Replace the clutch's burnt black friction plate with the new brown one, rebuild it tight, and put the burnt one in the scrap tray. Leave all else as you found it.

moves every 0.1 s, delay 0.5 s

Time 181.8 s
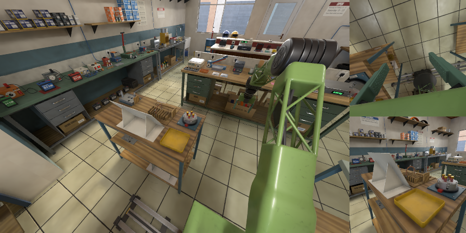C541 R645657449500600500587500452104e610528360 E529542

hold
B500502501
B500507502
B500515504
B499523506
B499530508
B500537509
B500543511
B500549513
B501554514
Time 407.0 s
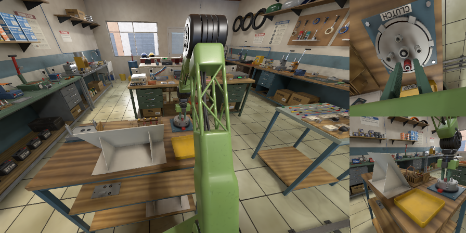C532 R517635454500600500599500516027e526493370 E478532

R500498500
R500490500
R499480500
R495475500
R489477500
R476480501
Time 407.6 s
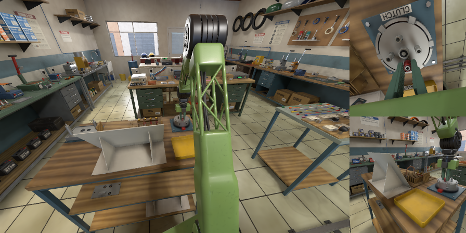C531 R517635454500600500599500516017e526493370 E478532

R464485501
R453490502
R449493502
R447496502
R447497501
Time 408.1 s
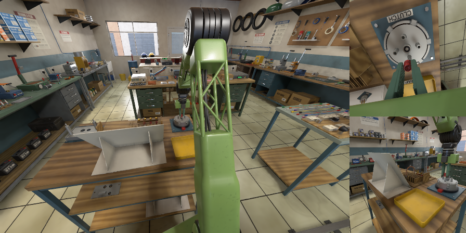C531 R514625454500600500599500516017e524489364 E478532

R446498501
R446499502
R447500502
R447501502
R446504502
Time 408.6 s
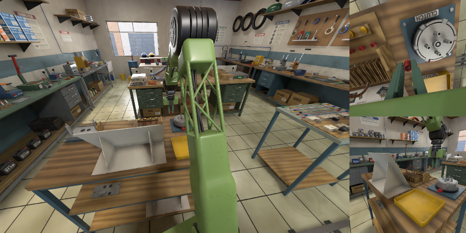C531 R488620455501600500599499516017e511491363 E478532

R447507501
R449510502
R451513502
R456517501
R462520501
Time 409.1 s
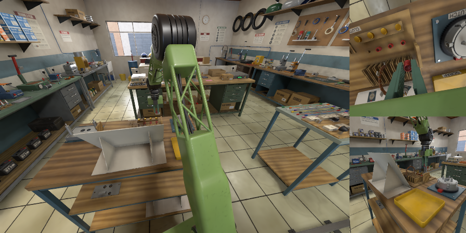C531 R458620455501600500599499516017e495496366 E478532

R470524501
R476528502
R483530501
R489528500
R495522500
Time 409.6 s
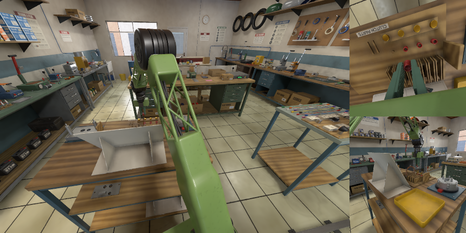C531 R432627456501600500599499516017e480505371 E478532

R499515500
R500508500
R500503500
hold
hold
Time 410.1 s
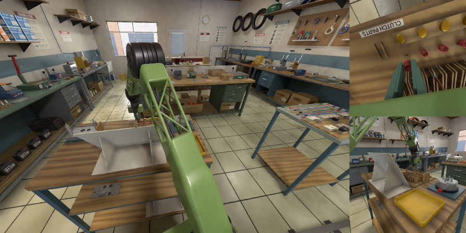C532 R422642456500600500599500516017e472513376 E478532

R500504500
R500509500
R500511500
R500509500
R500507500
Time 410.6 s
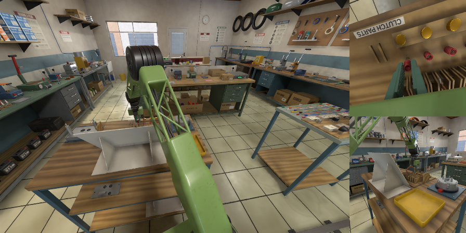C531 R422645456500600500599500516017e472514377 E478532

R500506500
hold
R500501500
hold
hold
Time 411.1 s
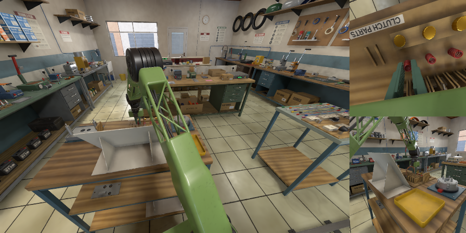C531 R422650456500600500599500516017e471516379 E478532

R500500500500500500512
hold
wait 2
R500494500500499500500
R501483499500497500500
R503472499500492500500
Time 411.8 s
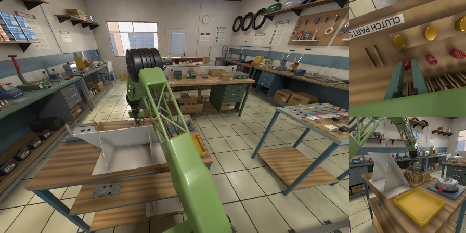C531 R422650456500600500599500516028e470516379 E478532

R506466501500483500500
R512466501500478500500
R519468501500476500500
R526471501500475500500
R531476501500475500500
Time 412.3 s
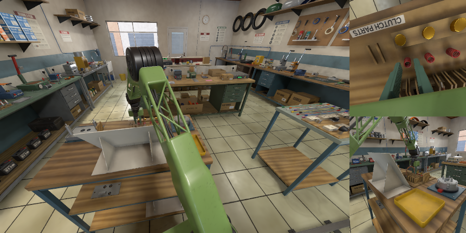C531 R423644456500600500598500522029e472513376 E478532

R538480501500473500500
R544483502500471499500
R548488503500470499500
R550491503500468500500
R552494502500467500500
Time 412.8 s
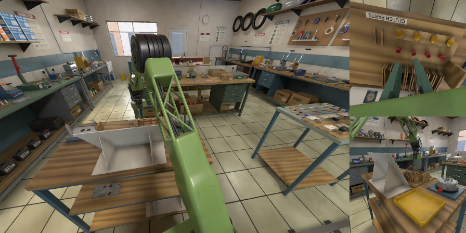C531 R434627457500600500578500562029e482504370 E478532

R552496502500467499500
R552498502500467499500
R553501503500467499500
R554501503500467500500
R553501503500467500500
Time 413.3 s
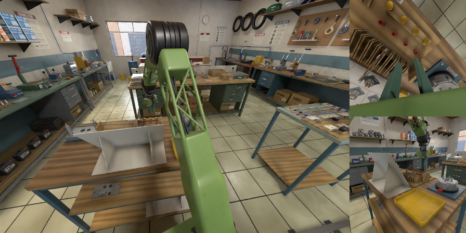C532 R460621458499600501531499595029e498496367 E478532

R553503502500467499500
R551506502500467499500
R550508502500469499500
R544510503500472500500
R535512502500476500500
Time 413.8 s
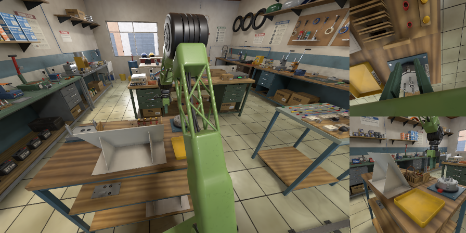C531 R489621460499600501470499595029e513493367 E478532

R522514501500483499500
R510513500500490499500
R503507500500495500500
hold
hold
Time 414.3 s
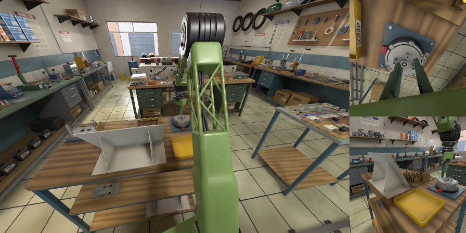C531 R513626461499600500424499566029e525493369 E478532

hold
R500507501
R499513501
R499515500
R500512499
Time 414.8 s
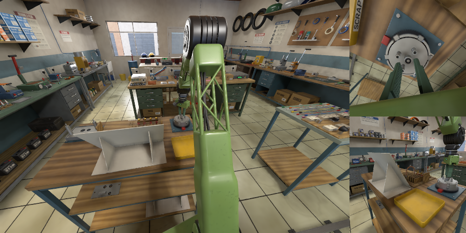C531 R516629461499600500418499558029e526494371 E478532

R500511500
R500509500
R500504500
hold
hold
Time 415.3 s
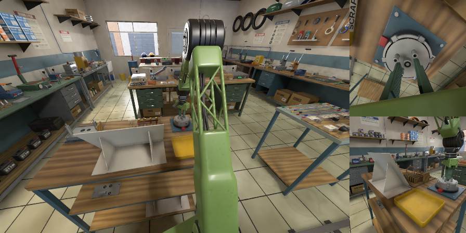C531 R516635461499600500418499558029e526496374 E478532

hold
R500500500500500500481
hold
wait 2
R500498500
R500493500
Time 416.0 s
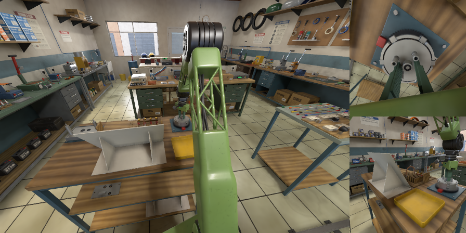C531 R516637461499600500418499558029e525497375 E478532

R500487500
R500483499
R500481499
R498477499
R495473499
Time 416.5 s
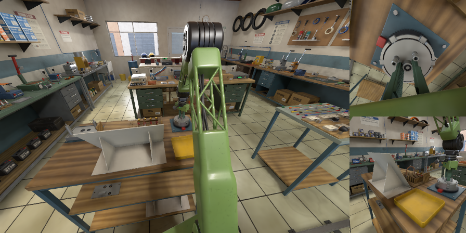C532 R516636461499600500418499558021e526496374 E478532

R488470498
R479470496
R469473493
R461477491
R455483490
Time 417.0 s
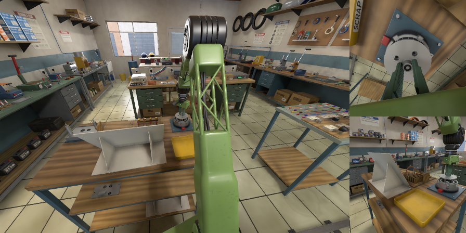C532 R515626461499600500418499558021e526492368 E478532

R451487489500500500500
R448491489
R448494489
R448496489
R448497489
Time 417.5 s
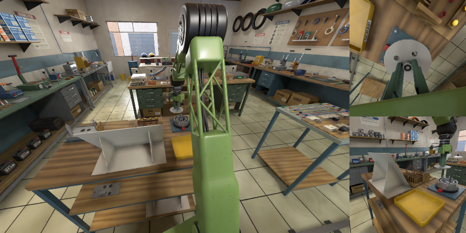C532 R500612457500600500418499558021e518488360 E478532

R447499489
R447499488
R447500488
R448500489
R448500489
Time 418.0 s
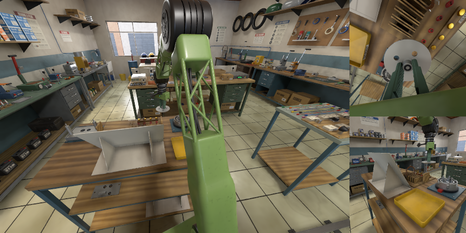C531 R472608451500600501418500558021e505488356 E478532

R447500489
R447500489
R448500489
R450501489
R453505489
